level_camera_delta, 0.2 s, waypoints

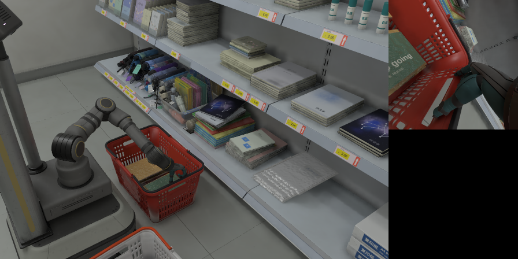R -71 1146 1263, 13 98 -16, 80 -1 60, 60, tips 14 -11 103, 13 88 104, 5 37 63. Base. Camera 1378, 0 56 83, 100 0 0

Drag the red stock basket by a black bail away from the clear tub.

R534500460499500499499t495501500i500501500m500500500 B500500500
